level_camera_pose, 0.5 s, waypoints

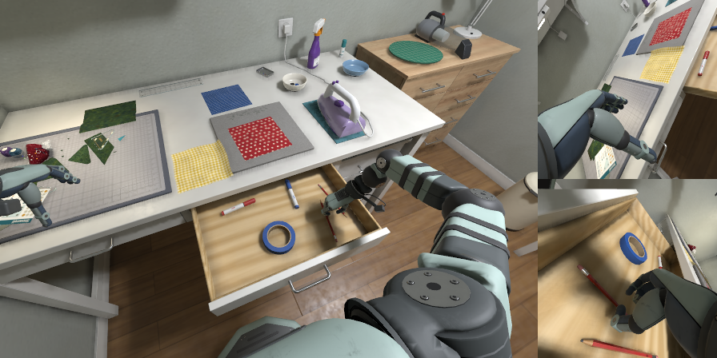R 226 705 391, 0 100 0, -98 0 -19, 12, tips 14 21 90, 14 55 92, 5 37 63, -9 34 56. L -418 380 243, 1 100 0, 3 0 -100, 81, tips 13 10 103, 18 -89 104, 3 -89 105, -11 -90 102. Base. Head -22 52. Camera 744, 0 79 61, 100 0 0
R556676348500600500402500481012t500500500i500500500m500500500r500500500 L396595311501600500503500400081t500500500i500500500m500500500r500500500 B500500500 E500500

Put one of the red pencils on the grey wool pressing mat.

R556677348500600500402500481009t500504500i500499500m500500501r500500499
